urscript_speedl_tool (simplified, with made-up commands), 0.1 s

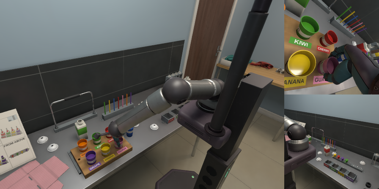R -103 754 696, 17 98 5, -26 0 97, 45, tips 16 14 124, 24 74 126, 6 74 126, -10 42 57, -22 41 52. Base. Camera 828, 3 52 86, 100 -5 0

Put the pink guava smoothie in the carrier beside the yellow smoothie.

speedl(in_tool([0.000, 0.001, -0.010, 0.00, 0.00, 0.00]), a=5)
rq_move(142)
set_thumb([0.004, -0.036, 0.005])
set_index([0.004, 0.020, 0.005])
set_middle([0.000, 0.020, 0.005])
set_ring([0.000, 0.000, 0.000])
set_little([0.000, 0.000, 0.000])
set_base([0.000, 0.000, 0.00])
